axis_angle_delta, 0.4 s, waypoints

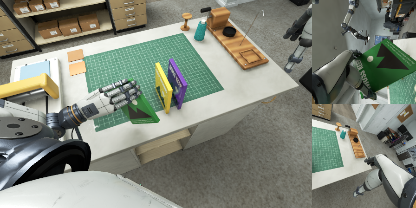R 492 -135 346, 0 0 -100, 100 0 0, 96, tips 15 -12 123, 21 106 124, 4 106 125, -13 107 122, -28 104 102. L 317 242 168, 93 -14 -33, -9 79 -60, 96, tips 16 26 116, 22 -119 117, 4 -118 119, -13 -117 116, -28 -108 100. Camera 101 28 590, 46 21 -86, 42 -91 0

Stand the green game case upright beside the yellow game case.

right position: 0.0 0.1 0.0
left position: 2.6 -1.5 0.4; rotation: 0.49 -0.49 -0.72 17.4; thumb: -0.6 -1.7 0.5; index: 0.0 2.1 0.7; middle: 0.1 1.2 0.2; ring: 0.0 1.1 0.4; little: 0.0 0.0 0.0
